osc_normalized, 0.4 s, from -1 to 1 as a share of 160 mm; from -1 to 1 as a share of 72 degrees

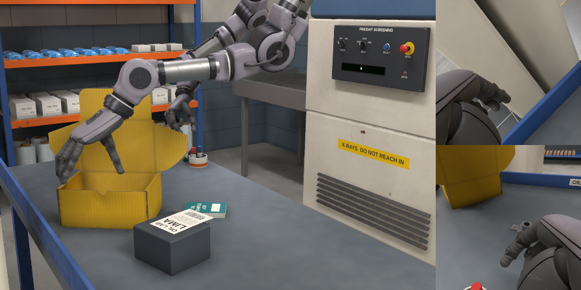R 227 -397 113, -20 57 -80, 96 27 -4, 25, tips 15 18 124, 23 74 126, 5 43 74, -11 40 66, -27 38 59. L 600 168 179, 0 0 -100, -100 0 0, 96, tips 15 12 123, 26 -105 124, 5 -106 125, -16 -106 122, -40 -102 103. Base. Camera 700 1215 505, -33 -91 -26, -94 34 -1

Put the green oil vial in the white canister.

[0.019, -0.031, 0.001, 0.036, 0.024, -0.021, 0.60, 0.000, -0.002, 0.000, 0.001, -0.020, -0.006, 0.000, 0.000, 0.000, 0.000, 0.000, 0.000, 0.000, 0.000, 0.000, 0.000, 0.000, 0.000, 0.000, 0.000, 0.000, -1.00, 0.000, 0.000, 0.000, 0.000, 0.000, 0.000, 0.000, 0.000, 0.000, 0.000, 0.000, 0.000, 0.000, 0.000, 0.000, 0.000, 0.000, 0.000]
